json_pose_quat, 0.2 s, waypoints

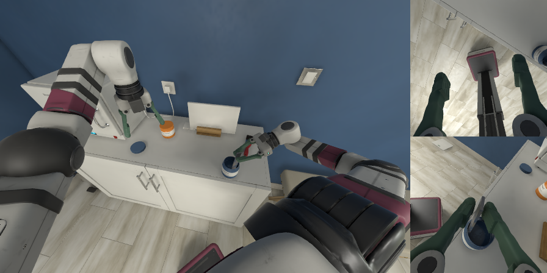R 324 -343 1020, 32 81 -49, 94 -34 5, 13. L 523 -66 1168, 0 0 -100, 0 -100 0, 100. Camera 118 -45 1475, 59 -39 -71, -55 -84 0
{"right": {"position": [0.324, -0.343, 1.020], "rotation": [0.271, -0.701, -0.506, -0.424], "gripper": 0.013}, "left": {"position": [0.523, -0.066, 1.168], "rotation": [0.000, -1.000, 0.000, 0.000], "gripper": 0.100}}

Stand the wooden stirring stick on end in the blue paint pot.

{"right": {"rotation": [0.272, -0.701, -0.506, -0.424], "gripper": 0.035}}
